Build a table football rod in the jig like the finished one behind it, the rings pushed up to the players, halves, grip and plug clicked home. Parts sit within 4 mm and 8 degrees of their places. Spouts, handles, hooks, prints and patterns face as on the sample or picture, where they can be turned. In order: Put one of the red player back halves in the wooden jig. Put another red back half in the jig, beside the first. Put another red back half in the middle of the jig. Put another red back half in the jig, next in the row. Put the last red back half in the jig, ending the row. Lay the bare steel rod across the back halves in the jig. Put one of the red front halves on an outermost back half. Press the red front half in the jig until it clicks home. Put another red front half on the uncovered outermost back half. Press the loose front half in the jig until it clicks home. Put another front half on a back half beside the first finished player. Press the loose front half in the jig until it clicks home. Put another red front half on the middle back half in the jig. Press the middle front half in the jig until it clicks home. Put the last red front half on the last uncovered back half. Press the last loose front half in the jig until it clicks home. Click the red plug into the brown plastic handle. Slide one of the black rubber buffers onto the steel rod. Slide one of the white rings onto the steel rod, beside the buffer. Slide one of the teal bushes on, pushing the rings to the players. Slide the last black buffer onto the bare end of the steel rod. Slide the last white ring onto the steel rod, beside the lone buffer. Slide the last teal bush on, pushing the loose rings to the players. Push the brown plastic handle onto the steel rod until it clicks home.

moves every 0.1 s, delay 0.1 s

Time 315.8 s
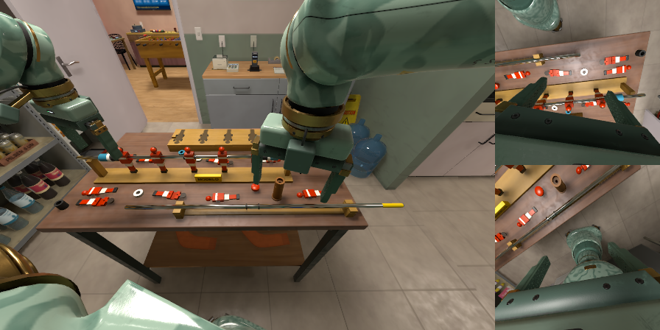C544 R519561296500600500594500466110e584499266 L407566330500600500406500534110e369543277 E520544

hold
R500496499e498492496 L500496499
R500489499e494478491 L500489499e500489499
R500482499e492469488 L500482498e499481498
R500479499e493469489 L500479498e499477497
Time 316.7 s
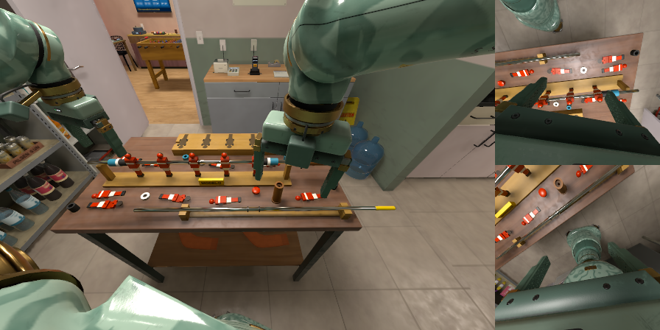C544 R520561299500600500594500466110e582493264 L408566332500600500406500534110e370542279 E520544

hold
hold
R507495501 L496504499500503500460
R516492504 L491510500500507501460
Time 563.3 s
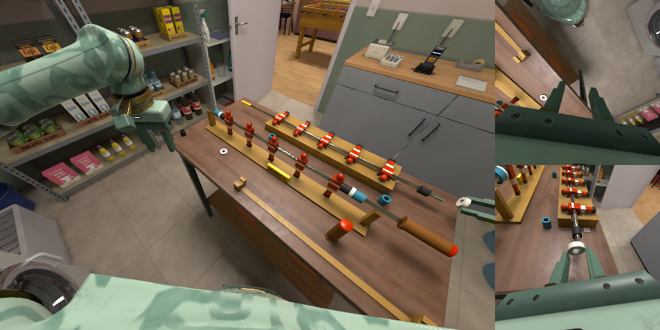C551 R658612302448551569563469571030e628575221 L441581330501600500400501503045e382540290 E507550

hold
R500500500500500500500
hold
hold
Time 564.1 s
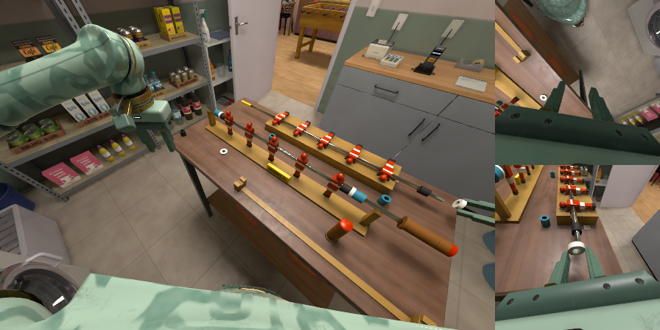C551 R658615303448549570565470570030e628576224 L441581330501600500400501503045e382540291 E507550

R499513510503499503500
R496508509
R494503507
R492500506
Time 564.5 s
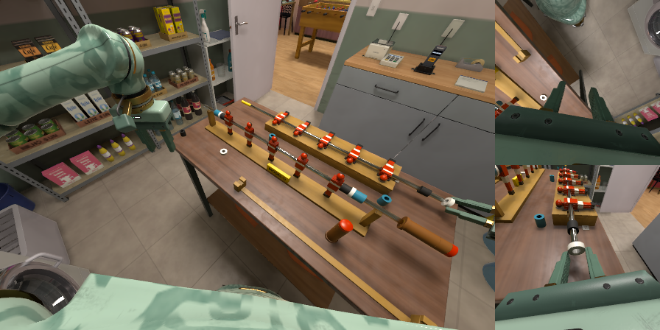C551 R657620307445545571565470570030e626577234 L441581330501600499400501503045e382540290 E507550

R492499506
R494499506
R495500504
R497500502
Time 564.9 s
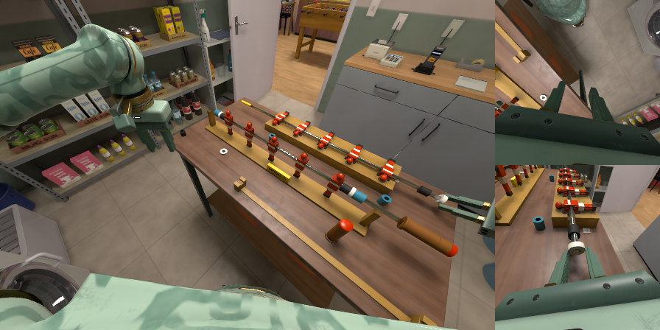C551 R654620310445545571565470570030e625579232 L441581330501600500400501503045e382540290 E507550

hold
R500499500
hold
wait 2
R496499503
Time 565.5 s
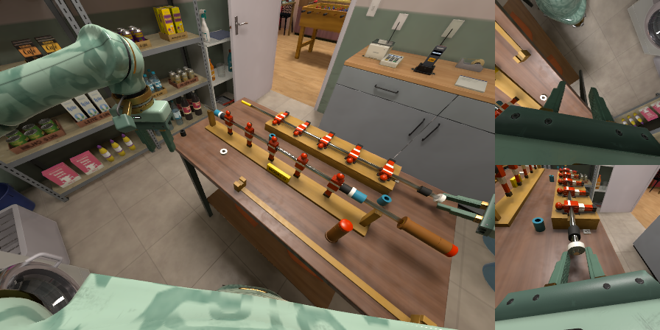C551 R654620310445545571565470570030e625579232 L441581330501600500400501503045e382540290 E507550

R493499506
R492500506
R494500504500500500515
hold
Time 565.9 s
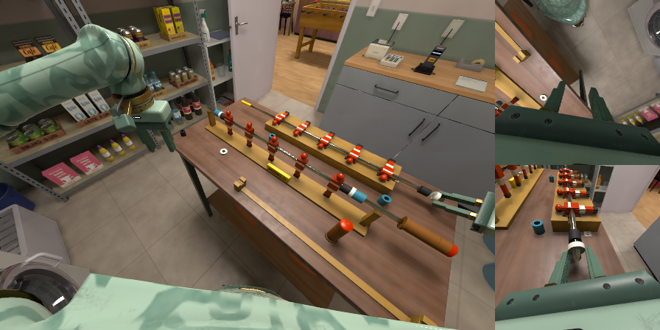C551 R651620312445545571565470570032e625580231 L441581330501600499400501503045e382540290 E507550

hold
hold
hold
hold
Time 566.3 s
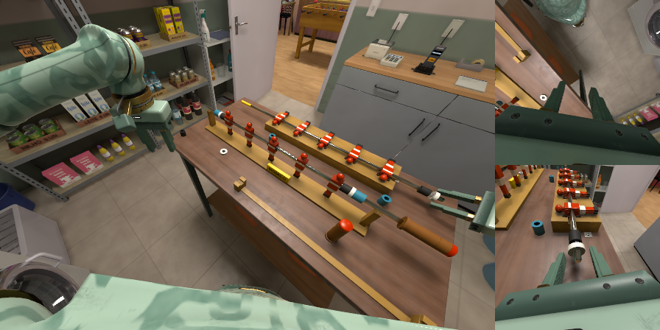C551 R651620313445545571565470570045e624581231 L441581330501600500400501503045e382540290 E507550

hold
hold
hold
hold
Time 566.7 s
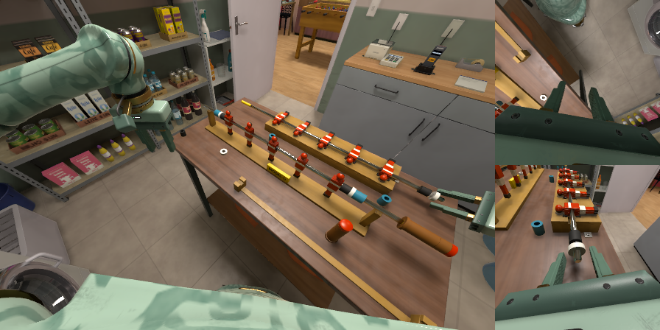C551 R651620313445545571565470570045e624581231 L441581330501600500400501503045e382540290 E507550

hold
hold
hold
hold
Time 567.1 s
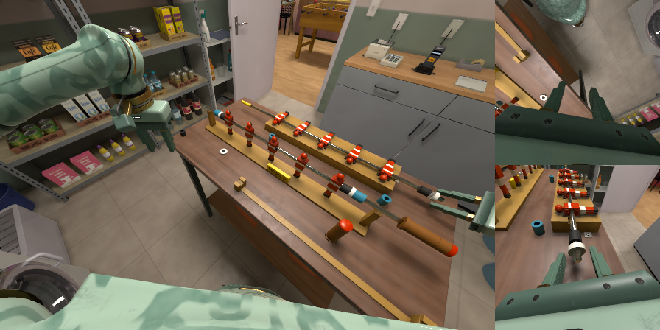C551 R651620313445545571565470570045e624581231 L441581330501600500400501503045e382540290 E507550

hold
hold
hold
hold
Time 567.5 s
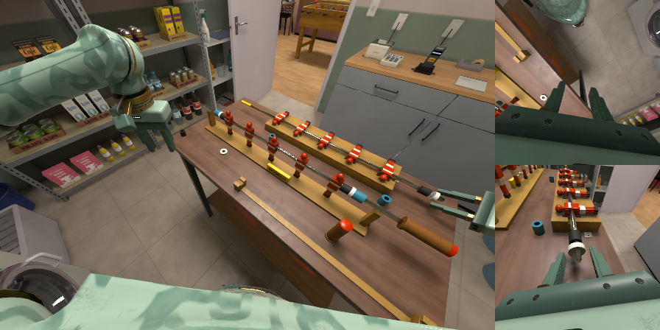C551 R651620313445545571565470570045e624581231 L441581330501600500400501503045e382540290 E507550

R499491497
R498482494
R498476493498501497500
R497476494496501493490
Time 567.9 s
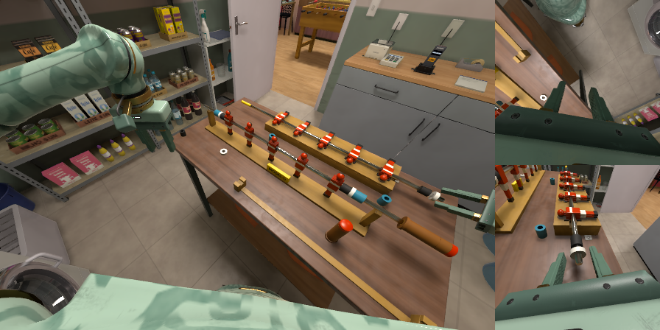C551 R650615311446546571565470570045e625580227 L441581330501600499400501503045e382540290 E507550

R492483497493501489500
R488492501490502487500
R485497503489502485500e508483483
R484499503490501485500e509481488
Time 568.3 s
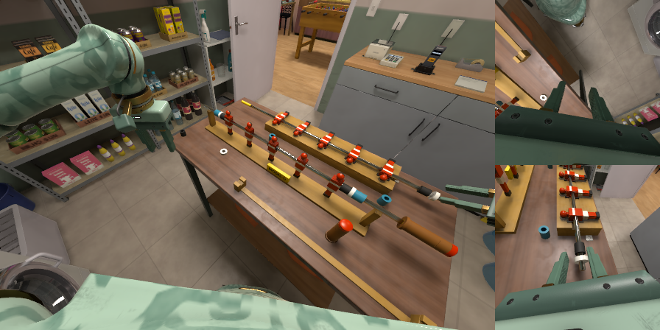C551 R647609311457563565562468572035e628575217 L441581330501600499400501503045e382540291 E507550

R482501503490500485500
R482501503489501485500
R481501503489501486500
R480502504489500486500
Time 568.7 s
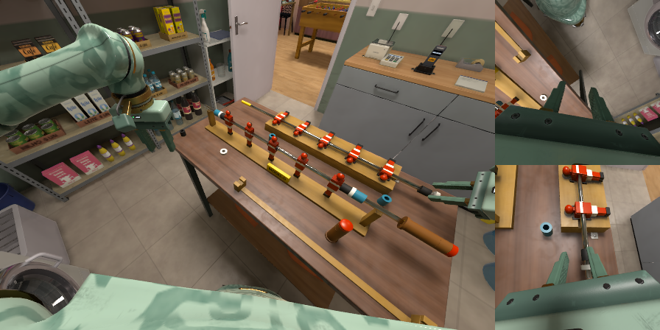C551 R639610312474580554555466576035e632566213 L441580329501600499400501503045e382540290 E507550

R480502504488500486500
R480503503488500486500
R481502502488500486500
R481502502488500486500
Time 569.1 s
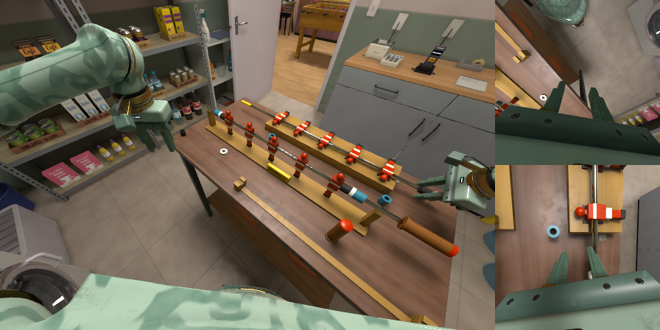C551 R631611314493592538548469582035e635557219 L441580329501600500400501503045e382540290 E507550

R480501503488500486500
R480501503487500487500
R481501503487500487500
R482501503487500486500
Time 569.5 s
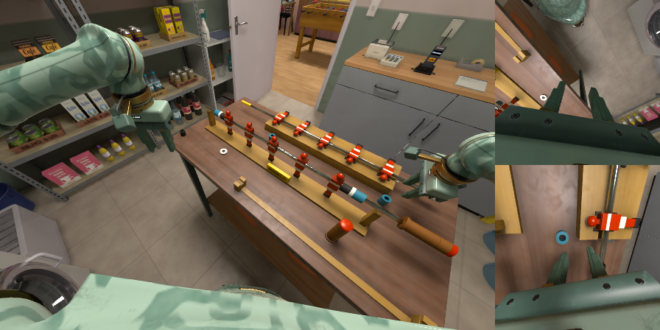C551 R622612315512597521543476587035e632564231 L441580329501600500400501503045e382540290 E507550

R482502502487500487500
R483503502486500487500
R485504501486500487500
R487505501486500487500
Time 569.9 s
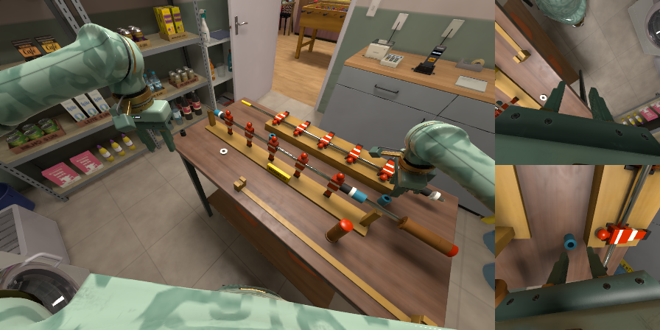C551 R615613316529596504540485591035e626569248 L441580330501600500400501503045e382540291 E507550

R489506500487500488500
R492507500488500490500e488490528
R496507499491501492500e491489521
R499506498494501494500e494493513
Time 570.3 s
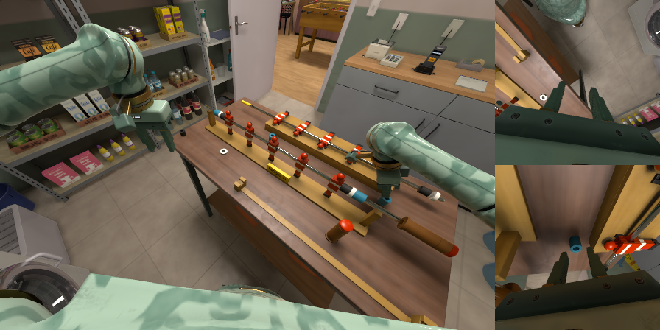C551 R610616317546587484538497592035e620567261 L441580329501600500400501503045e382540290 E507550

R500504498497500497500
hold
hold
R499499500500500501500
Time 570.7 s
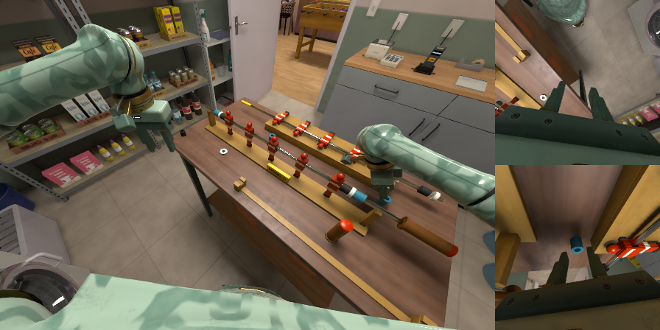C551 R610618316550585480538499592035e618566265 L441581330501600499400501503045e382540290 E507550

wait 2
R500500499
hold
R501500499
R503504498e501499499
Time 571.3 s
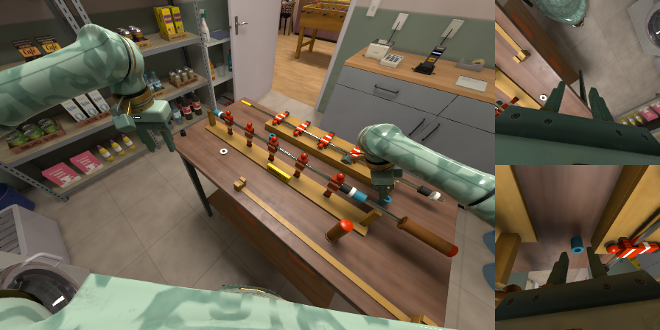C551 R610618316549585480538500592035e619566264 L441581330501600500400501503045e382540290 E507550

R507510496e502500497
R510516494499501500500
R512519493
R511517495
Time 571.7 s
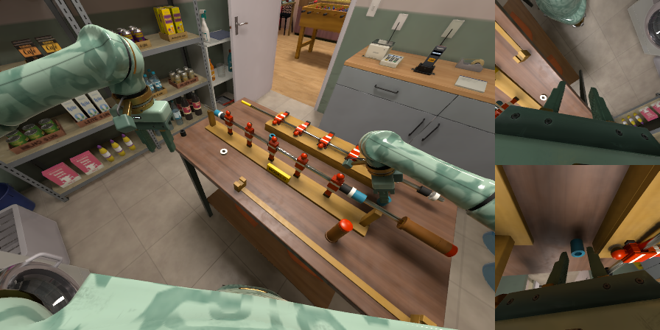C551 R614623315549585479539501592035e619567263 L441581330501600500400501503045e382540290 E507550

R508513496
R505509497
R503505498
R501503499
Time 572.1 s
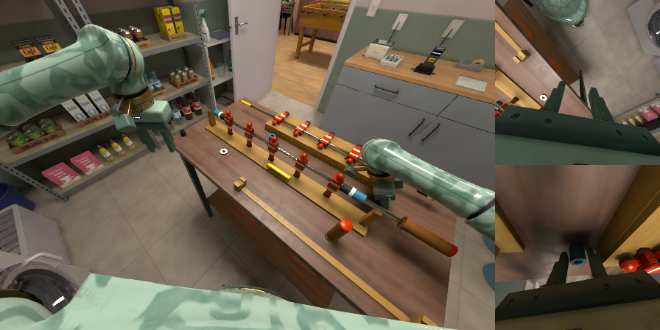C551 R617628313549585479539501592035e619570260 L441581330501600500400501503045e382540290 E507550

hold
hold
R500499499500500500482
hold
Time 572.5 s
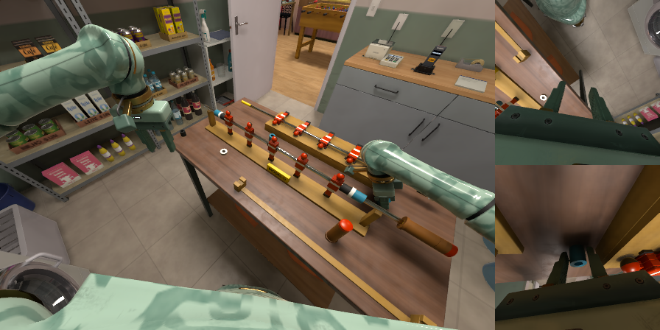C551 R617629313549585479539501592030e619571260 L441581330501600500400501503045e382540290 E507550

hold
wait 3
Re499504499
Re496511497
Re494515495
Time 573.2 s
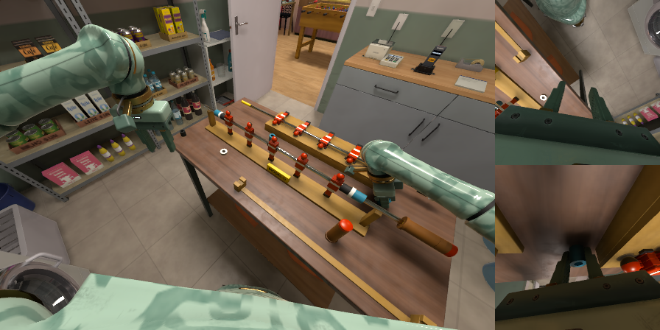C551 R617629313549585479539501592027e619571260 L441581330501600499400501503045e382540290 E507550

R500500500e493516495
R500498500e495513496
R500490500501500500500e502500498
R500482500503500502500
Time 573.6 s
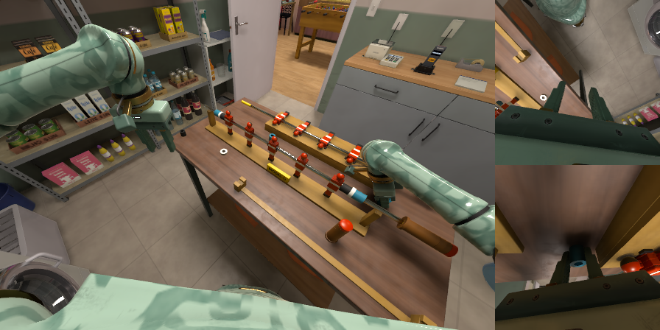C551 R617628313549585479539501592027e617577258 L441581330501600499400501503045e382540290 E507550

R501479500507500506500
R502480500511500510500
R506482499513500511500
R510485498514500512500
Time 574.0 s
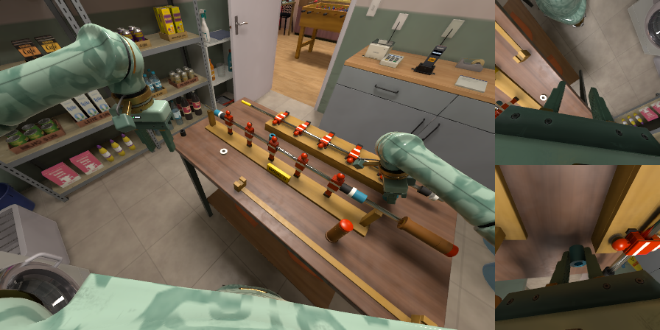C551 R617620313542590488539494592027e622573253 L441580330501600499400501503045e382540290 E507550

R513488497514500513500
R516490496514500513500
R518493495514501513500
R520494495513501513500
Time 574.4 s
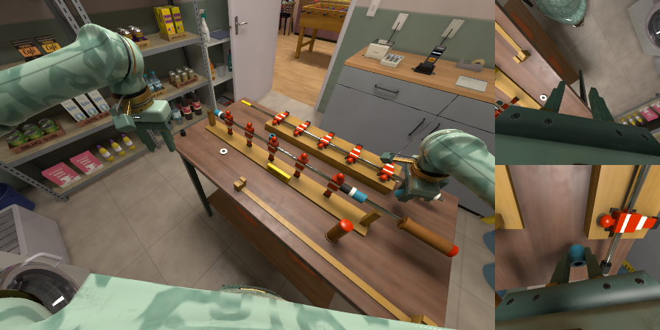C551 R623615312525597507541483589027e629569239 L441580330501600499400501503045e382540290 E507550

R522495494513500513500
R522496493513500514500e511472464
R521496494512500513500
R519496495511500512500e506473477
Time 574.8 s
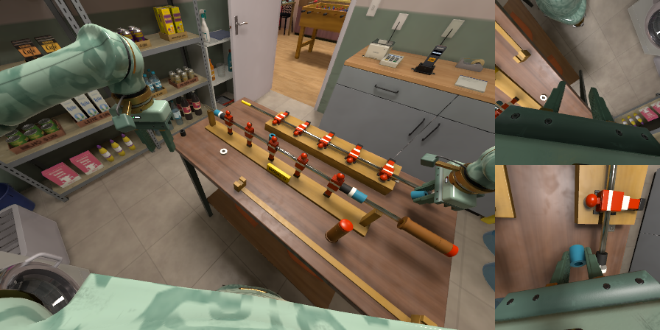C551 R632613310506596526546474585027e635559223 L441581330501600499400501503045e382540290 E507550

R519495495511500512500e502487478
R521495495511500513500e496511479
R525495492512501514500e491529480
R525496491512501514500
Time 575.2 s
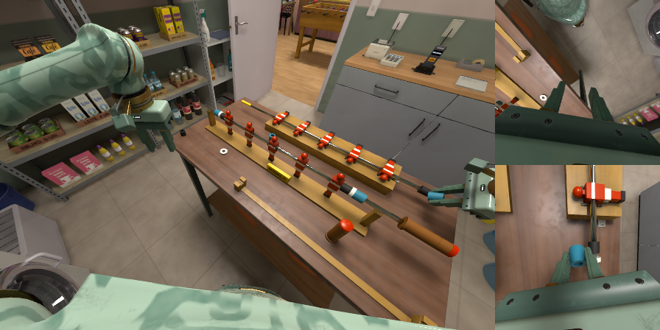C551 R640611308488590541551470581027e635554213 L441580329501600499400501503045e382540290 E507550

R523497492511500514500
R522497494511499514500
R521498494511499515500e493520506
R519500494511499515500
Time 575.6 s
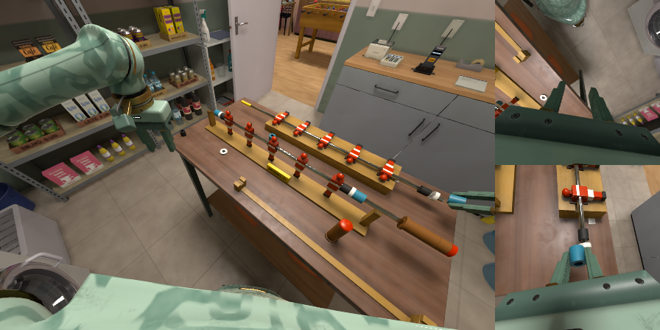C551 R651609304470577556557468575027e632565210 L441581330501600500400501503045e382540290 E507550

R516502495510499515500
R512504496509499514500
R508506497508499511500
R504507498506500508500
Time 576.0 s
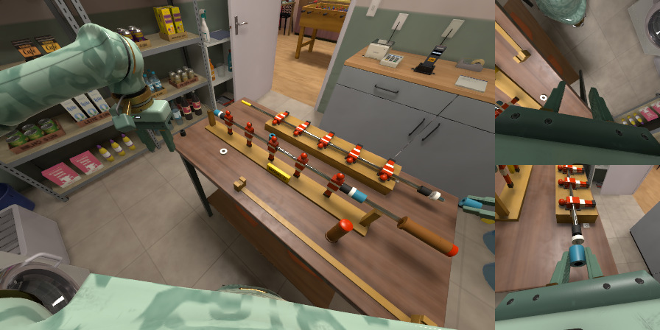C551 R658610302454559566563470571027e630571217 L441580329501600500400501503045e382540290 E507550

R501505499503500504500
R500502500
hold
hold
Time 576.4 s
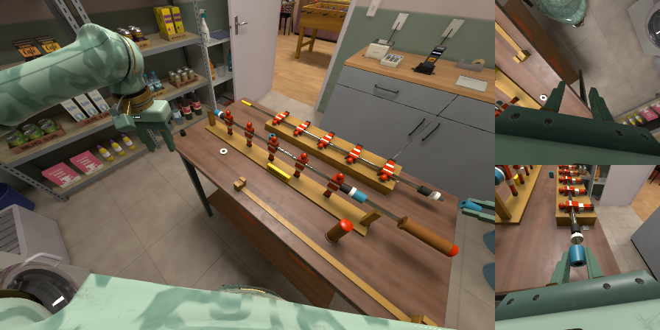C551 R659612302449551569565470570027e629574221 L441580329501600500400501503045e382540290 E507550

hold
R499506503
R498512507
R497516511
